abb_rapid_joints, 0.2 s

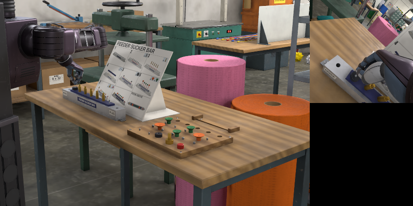R joints 86 -2 -103 79 51 -81 109, 539 122 84, 2 8 -100, 95 -30 0, 0, tips 21 45 98, 19 50 105, 5 39 100, -8 35 48, -18 35 44. Torso joints 638. Base. Camera -1039 -1153 550, 85 46 -27, 48 -88 0
MoveAbsJ [86.3,-2.3,-103.4,79.4,51.0,-81.3,108.9], vmax, fine, tool0;
g_MoveTo 0.0;
Set_thumb [20.6,45.1,97.8];
Set_index [19.1,49.8,105.4];
Set_middle [4.5,39.2,99.8];
Set_ring [-8.4,35.3,48.2];
Set_little [-18.2,34.7,43.8];
Set_torso [637.7];
Set_base [0.0,0.0,0.0];

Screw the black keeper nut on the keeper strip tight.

MoveAbsJ [86.8,-2.5,-104.0,79.2,51.8,-80.7,109.0], vmax, fine, tool0;
g_MoveTo 29.1;
Set_thumb [12.6,17.1,104.9];
Set_index [20.1,61.8,105.4];
Set_middle [5.5,61.2,105.8];
Set_ring [-8.4,34.3,54.2];
Set_little [-17.2,32.7,48.8];
Set_base [-0.1,0.1,0.0];
